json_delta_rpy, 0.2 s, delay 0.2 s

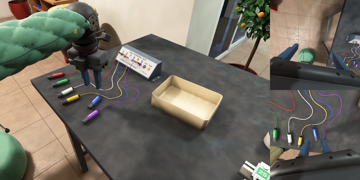R 642 -601 89, 2 1 -100, 51 -86 0, 34. L 854 -67 309, 0 0 -100, 0 -100 0, 110. Camera 463 -1072 455, 47 62 -63, 80 -60 1

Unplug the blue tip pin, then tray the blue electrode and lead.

{"right": {"position": {"x": 0.2, "y": -0.1, "z": -14.8}, "rotation": {"roll": 0.2, "pitch": -0.1, "yaw": -0.7}}, "left": {"position": {"x": 0.0, "y": -0.1, "z": 0.0}}}
